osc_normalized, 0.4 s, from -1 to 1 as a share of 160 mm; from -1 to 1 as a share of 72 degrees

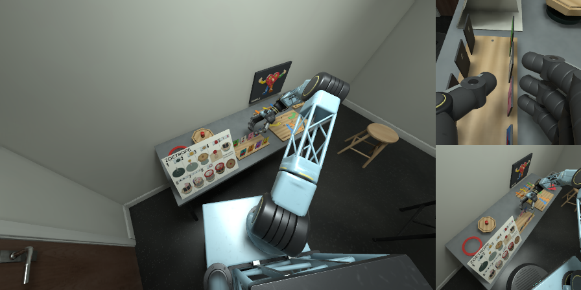R 688 -170 127, -31 75 -58, 93 38 0, 28, tips 0 -27 176, 30 24 178, 0 24 178, -30 24 178. Camera 13 192 917, 59 -8 -81, -14 -99 0

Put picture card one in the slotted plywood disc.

[0.014, 0.017, -0.168, 0.000, 0.000, 0.000, 0.64, 0.000, 0.000, 0.000, 0.000, 0.000, 0.000, 0.000, 0.000, 0.000, 0.000, 0.000, 0.000]
